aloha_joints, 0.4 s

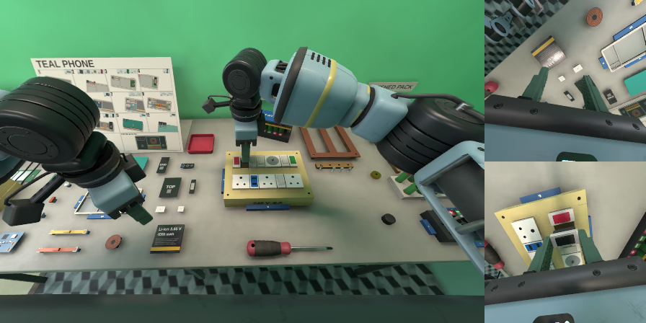R joints 117 10 -82 81 86 -98 -21, 535 -8 98, 0 -1 -100, 100 2 0, 43. L joints 130 55 -90 137 100 -92 -145, 356 209 125, 0 1 -100, 73 68 0, 55. Torso joints 371. Base. Head 0 50. Camera 204 0 448, 64 0 -77, 0 -100 0
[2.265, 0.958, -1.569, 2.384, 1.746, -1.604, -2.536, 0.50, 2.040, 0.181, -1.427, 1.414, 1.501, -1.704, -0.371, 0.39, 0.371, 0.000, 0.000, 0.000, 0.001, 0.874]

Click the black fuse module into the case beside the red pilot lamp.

[2.265, 0.959, -1.569, 2.383, 1.746, -1.604, -2.536, 0.50, 2.018, 0.181, -1.437, 1.414, 1.482, -1.686, -0.364, 0.30, 0.371, 0.000, 0.000, 0.000, 0.003, 0.873]
